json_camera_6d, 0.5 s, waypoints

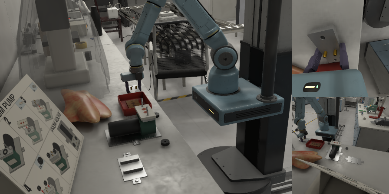R -35 -41 1495, 8 91 40, 96 -17 20, 47. Camera 570, -8 -91 -40
{"arm": {"position": [-0.035, -0.041, 1.495], "rotation": [-0.252, -0.367, 0.895, 0.964, -0.175, 0.199], "gripper": 0.047}}

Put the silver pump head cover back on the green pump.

{"arm": {"position": [-0.027, -0.087, 1.372], "rotation": [-0.250, -0.368, 0.896, 0.965, -0.172, 0.199], "gripper": 0.038}}
